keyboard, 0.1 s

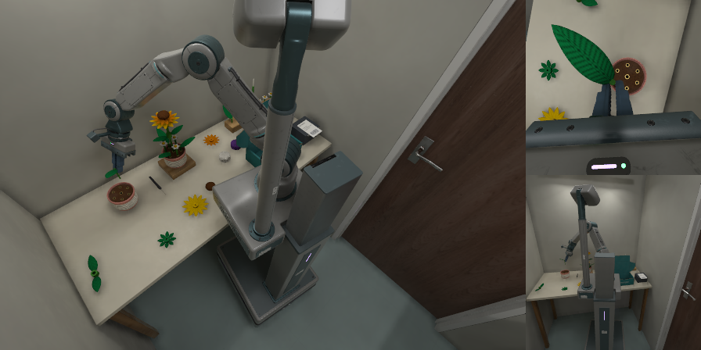R -468 788 602, -21 90 -39, -88 1 48, 7. Base. Camera 1019, 6 79 61, 100 -8 0

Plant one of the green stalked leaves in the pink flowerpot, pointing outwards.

> a7 f20 s4 q4 x3
